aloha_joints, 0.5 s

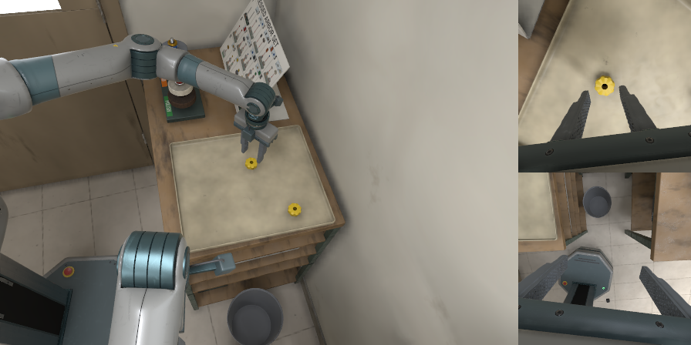R joints 99 34 -79 117 -77 100 -95, 507 -125 342, 0 0 -100, 0 -100 0, 128. L joints 67 44 -71 76 73 -89 79, 691 379 78, -1 0 -100, 76 -65 -1, 52. Torso joints 778. Base. Camera 589 -253 1020, 11 51 -85, 99 -7 8
[1.173, 0.770, -1.234, 1.326, 1.283, -1.554, 1.377, 0.41, 1.720, 0.590, -1.385, 2.035, -1.339, 1.753, -1.663, 1.00, 0.778, 0.000, 0.000, 0.000]

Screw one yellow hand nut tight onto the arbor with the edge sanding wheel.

[1.143, 0.760, -1.238, 1.301, 1.264, -1.515, 1.364, 0.41, 1.719, 0.590, -1.385, 2.033, -1.339, 1.753, -1.665, 1.00, 0.778, 0.000, 0.000, 0.000]
